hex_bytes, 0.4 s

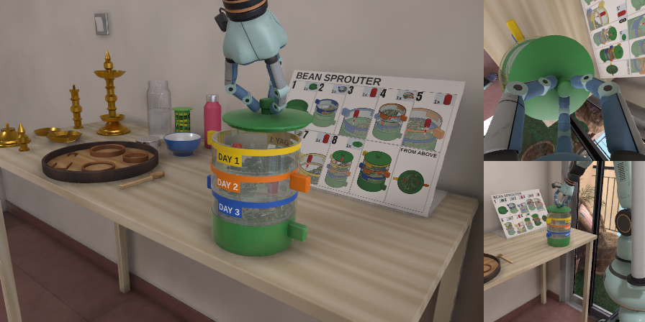R 44 95 644, 24 88 40, 97 -24 -6, 24, tips 0 -21 146, 17 10 146, -18 10 147. Base. Camera 341, 1 30 96, 100 -2 0

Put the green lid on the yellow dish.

7D072880680D7F97EBEEF800800800800800800800800800800800800
